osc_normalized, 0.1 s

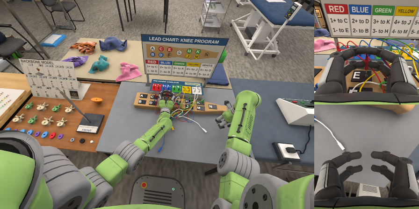R 490 -361 844, 1 0 -100, 32 -95 0, 19, tips 19 -18 130, 18 17 131, -18 18 131, -18 -18 131. L 689 3 873, 100 0 0, 0 -100 0, 0, tips 19 5 130, 18 -5 131, -18 -9 129, -18 10 129. Base. Camera 105 7 1545, 57 6 -82, 11 -99 0

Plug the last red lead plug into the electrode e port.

[0.000, 0.000, 0.000, 0.000, 0.000, 0.000, 0.70, 0.000, 0.000, 0.000, 0.000, 0.000, 0.000, 0.000, 0.000, 0.000, 0.000, 0.000, 0.000, 0.007, 0.003, -0.006, 0.000, 0.000, 0.000, 1.00, 0.000, 0.000, 0.000, 0.000, 0.000, 0.000, 0.000, 0.000, 0.000, 0.000, 0.000, 0.000, 0.000, 0.000, 0.000]
